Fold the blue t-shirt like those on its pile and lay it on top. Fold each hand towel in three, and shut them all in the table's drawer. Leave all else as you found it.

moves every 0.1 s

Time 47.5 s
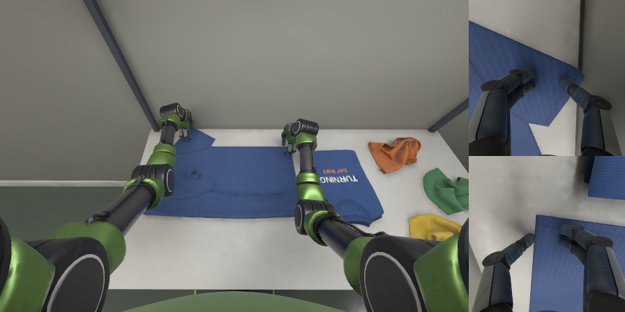C558 R566701391500600500522500402036t500473645i512526646m488526646e559647287 L439701414500600500525500597036t500528646i512474647m488474646e440630311 E500557

R500504499 L500504499
hold
Lt500499500
Ri500500501m500500501 Lm500499500
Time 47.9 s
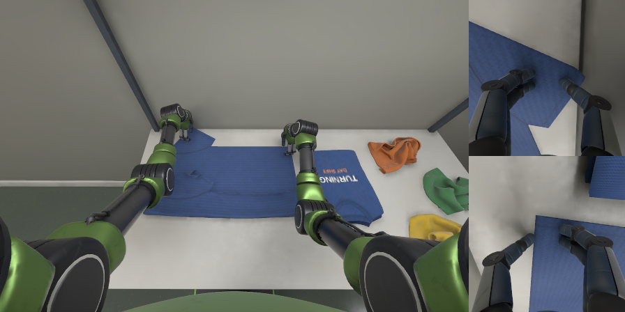C558 R566702391500600500522500402036t500473645i512526646m488526646e559647288 L439702414500600501525500597036t500527646i512474646m488474646e440630312 E500557

R500502500
hold
hold
R500503498t500504500i500495500m500495500 L499502497t500495500i500505500m500504500
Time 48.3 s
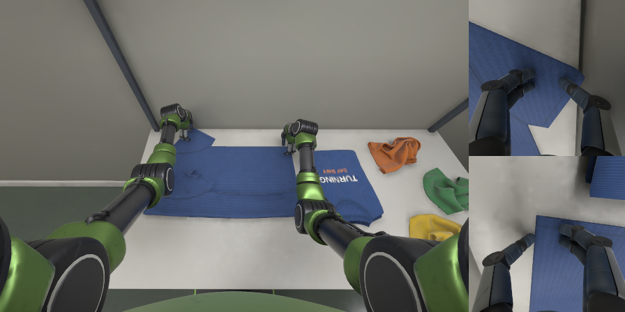C558 R566702391500600500522500402036t500473645i512526647m488526647e559646288 L439702414500600501525500597036t500527646i512474646m488474646e440630312 E500557

R501503496 L499502496
R501502495t500504500i500495500m500495500 L499501495t500495500m500504500
R501502495t500504500i500495500m500495500 L499501495t500495500i500504500m500504500
R501502496t500504500i500495500m500496500 L499501495t500495500i500504500m500504500
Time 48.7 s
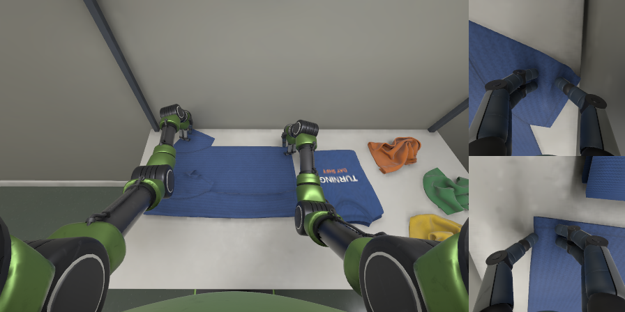C558 R566702390500600500522500402024t500478645i512520646m488520646e559647287 L439702413500600501525500597024t500520645i512479646m488479646e440631311 E500557

R501502496t500504500i500496500m500496500 L499501495t500495500i500504500m500504500
R501502495t500504500i500496500m500496500 L499501494t500495500i500504500m500504500
R501502495t500504500i500496500 L499501494t500495500i500504500m500504500
R501502495t500504500m500497501 L499501495t500495500i500504500
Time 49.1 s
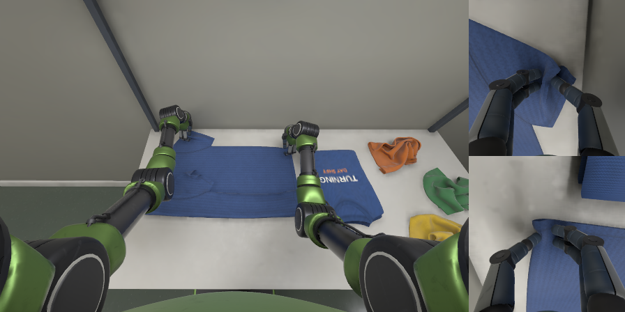C558 R566702389500600500522500402015t500483645i512515646m488515646e559647286 L438702412500600501525499597013t500514645i512484646m488484646e440632309 E500557

R501502495t500505500i500497501m500497501 L499501495t500495500i500504500m500504500
R501502495t500505500i500497501m500497501 L499501495t500495500i500504500
R501502495t500505500i500497501m500496501 L499501494t500495500i500504500m500503500
R501502495t500505500i500496500m500496500 L499501494t500495500i500504500m500503500
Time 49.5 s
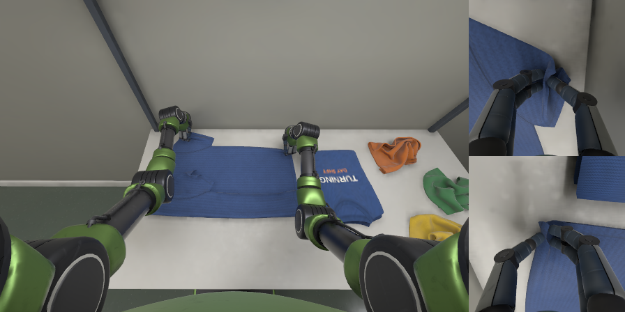C558 R566702388500600500522500402005t500488646i512511646m488511646e559648285 L438702411500600501525499597003t500508645i512488646m488487646e440633308 E500557

R501502495t500505500i500496500m500496500 L499501494t500495500i500504500m500503501
Rt500505500i500496500m500496500 Lt500495500i500504501m500503501
Rt500506500i500496501m500496501 Lt500495500i500504500m500504500
Rt500502499i500496500m500496500 Lt500499500i500505500m500505500
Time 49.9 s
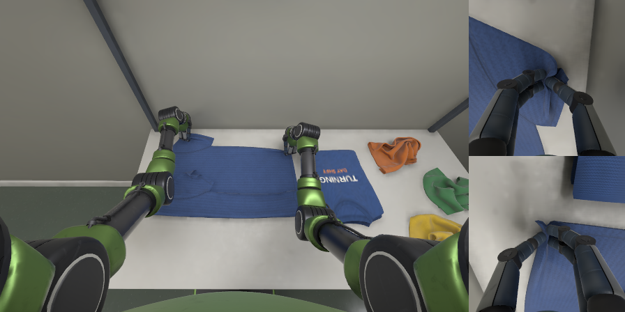C558 R567702387500600500522500402001t500490647i512508647m488508647e559648284 L438701410500600501525499597000t500506647i512491647m488490647e440634307 E500557

Ri500495500m500494500 Lt500499499i500507499m500506500
R500503498i500494499m500494499 Lm500506500
Ri500494500m500499500 Li500507499m500507499
Rt500510496i500495498m500495498 Li500502499m500507499
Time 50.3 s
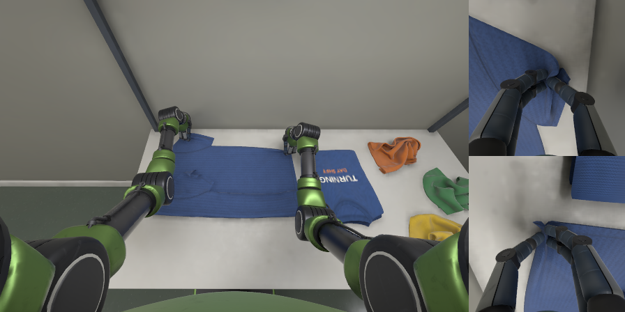C558 R567702387500600500522500402000t500487647i512504647m488506647e559648284 L438701410500600501525499597000t500508647i512494648m488494648e440634307 E500557

Rt500521490i500487493m500487493 Lt500486493i500510495m500510495
Rt500530482i500480488m500479488 L500503499t500476487i500518491m500517491
Rt500532480i500478487m500477487 Lt500468480i500525486m500523486
Lt500469480
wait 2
R500499498 L500498497
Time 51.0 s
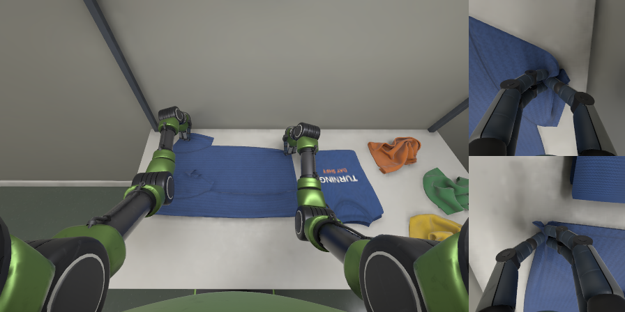C558 R566702387500600500522500402000t500489646i512504646m488505647e559649284 L438701410499600501525500597000t500506646i512494647m488495647e440634307 E500557

R500496498 L500493495i500524487
R500493497 L500488493
R500491496 L500482490
R500489494 L500478486
